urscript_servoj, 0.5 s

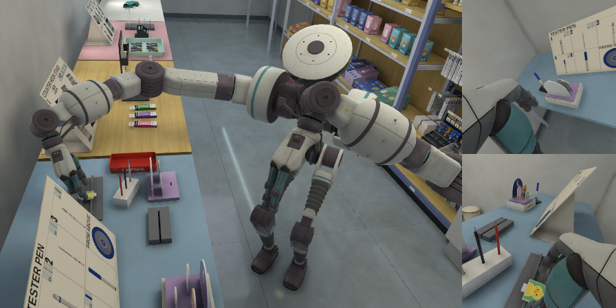R joints -41 124 64 52 148 -78 -53, 825 -524 54, -27 26 -93, 69 72 1, 37, tips 21 19 153, 22 97 154, 8 54 93. L joints 138 45 -70 112 74 -98 62, 724 134 290, 0 0 -100, -100 0 0, 119, tips 22 14 152, 30 -130 154, 6 -130 154. Torso joints 278. Base. Camera 1471 360 887, -75 -38 -55, -50 86 8
servoj([-0.7069, 2.1579, 1.1153, 0.9077, 2.5832, -1.3588, -0.9334]) # right
rq_move(177) # right
set_thumb([0.021, 0.019, 0.153]) # right
set_index([0.022, 0.097, 0.154]) # right
set_middle([0.008, 0.054, 0.093]) # right
servoj([2.4066, 0.7885, -1.2186, 1.9467, 1.2937, -1.7069, 1.0846]) # left
rq_move(0) # left
set_thumb([0.022, 0.014, 0.152]) # left
set_index([0.030, -0.130, 0.154]) # left
set_middle([0.006, -0.130, 0.154]) # left
set_torso([0.278])
set_base([0.000, 0.000, 0.0000])

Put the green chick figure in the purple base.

servoj([-0.7196, 2.1552, 1.1112, 0.9109, 2.5831, -1.3457, -0.9335]) # right
rq_move(176) # right
set_thumb([0.022, 0.019, 0.153]) # right
set_middle([0.009, 0.054, 0.094]) # right
